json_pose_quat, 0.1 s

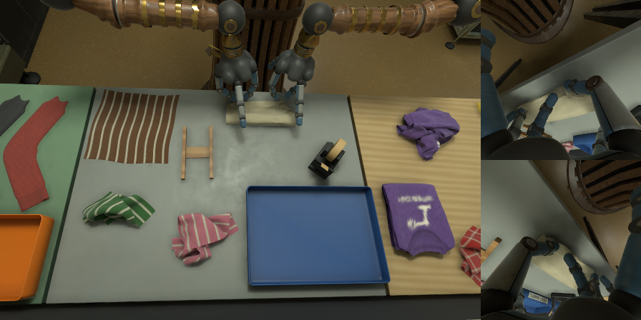R 337 -75 36, 18 14 -97, -12 98 12, 21, tips 0 -18 177, 143 0 159, 0 22 179, -143 0 159. L 319 85 34, 17 -14 -98, -24 95 -18, 24, tips 0 22 178, 139 0 161, 0 -22 179, -144 0 159. Base. Camera 890 -125 800, -37 7 -93, 1 100 7
{"right": {"position": [0.337, -0.075, 0.036], "rotation": [0.093, -0.056, 0.992, 0.066], "gripper": 0.021, "thumb": [0.000, -0.018, 0.177], "index": [0.143, 0.000, 0.159], "middle": [0.000, 0.022, 0.179], "ring": [-0.143, 0.000, 0.159]}, "left": {"position": [0.319, 0.085, 0.034], "rotation": [0.078, -0.128, 0.985, -0.080], "gripper": 0.024, "thumb": [0.000, 0.022, 0.178], "index": [0.139, 0.000, 0.161], "middle": [0.000, -0.022, 0.179], "ring": [-0.144, 0.000, 0.159]}, "base": [0.000, 0.000, 0.000]}

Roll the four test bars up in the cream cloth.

{"right": {"position": [0.336, -0.076, 0.040], "rotation": [0.087, -0.055, 0.992, 0.069], "gripper": 0.024, "thumb": [0.000, -0.022, 0.178]}, "left": {"position": [0.320, 0.086, 0.038], "rotation": [0.068, -0.129, 0.986, -0.078], "thumb": [0.000, 0.021, 0.179], "index": [0.140, 0.000, 0.160], "ring": [-0.147, 0.000, 0.157]}}
